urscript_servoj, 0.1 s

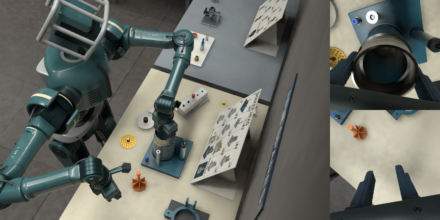R joints 133 88 -113 119 -73 93 -22, 362 -357 1168, 15 22 -96, 82 -57 0, 36. L joints 94 18 -103 104 -90 78 -33, 393 15 1008, 1 0 -100, 88 -48 0, 88. Torso joints 486. Base. Camera 680 -784 2294, -21 57 -79, 92 38 3
servoj([2.3239, 1.5304, -1.9675, 2.0683, -1.2658, 1.6200, -0.3812]) # right
rq_move(171) # right
servoj([1.6404, 0.3145, -1.7925, 1.8220, -1.5625, 1.3620, -0.5720]) # left
rq_move(51) # left
set_torso([0.486])
set_base([0.000, 0.000, 0.0000])

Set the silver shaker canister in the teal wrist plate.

servoj([2.3242, 1.5313, -1.9674, 2.0691, -1.2661, 1.6201, -0.3812]) # right
servoj([1.6296, 0.3123, -1.8005, 1.8185, -1.5742, 1.3533, -0.5707]) # left
rq_move(74) # left
set_base([0.000, 0.000, -0.0001])
